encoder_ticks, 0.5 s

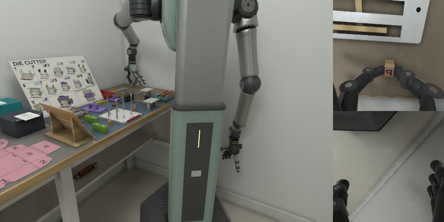R joints -17 10 -2 46 -6 -28 2, 151 -334 433, 1 -5 -100, 99 11 0, 126, tips 0 -75 145, 23 74 147, 0 74 147, -23 74 147. L joints 85 24 -122 48 -62 18 -6, 657 316 861, -1 1 -100, 59 81 0, 12, tips 0 17 144, 23 -97 134, 0 -13 146, -23 -97 134. Torso joints 816. Base. Camera -960 237 1207, 93 -11 -34, -11 -99 2
1858,2159,2022,2567,1975,1729,2071,126,0,-75,145,23,74,147,0,74,147,-23,74,147,3021,2323,665,2599,1346,2251,1974,12,0,17,144,23,-97,134,0,-13,146,-23,-97,134,816,0,0,2048

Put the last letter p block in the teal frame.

1857,2159,2022,2569,1975,1728,2071,126,0,-75,145,23,74,147,0,74,147,-23,74,147,3057,2328,601,2644,1384,2287,1659,0,0,12,144,23,-90,139,0,-6,145,-23,-91,139,816,0,0,2048
